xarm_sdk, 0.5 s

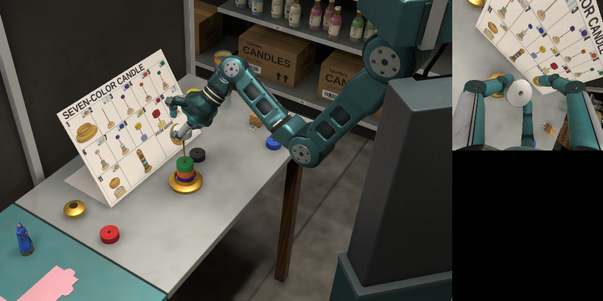R 439 374 212, 50 41 -76, 81 -53 24, 53, tips 0 -36 153, 27 15 152, -33 19 153. Base. Camera -740 526 1114, 74 -18 -64, -22 -98 1
arm.set_servo_cartesian([439.3, 374.3, 212.4, 162.2, -36.9, 67.6])
arm.set_gripper_position(303)
arm.move_thumb(0.0, -35.6, 152.5)
arm.move_index(26.6, 15.3, 151.6)
arm.move_middle(-32.6, 18.8, 152.7)
base.move(0.0, 0.0, 0.0)

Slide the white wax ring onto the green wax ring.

arm.set_servo_cartesian([439.2, 372.8, 149.8, 162.2, -36.9, 67.6])
arm.set_gripper_position(174)
arm.move_thumb(0.0, -27.0, 150.8)
arm.move_index(19.9, 11.5, 149.6)
arm.move_middle(-21.2, 12.8, 149.8)
base.move(-0.1, 0.0, 0.0)
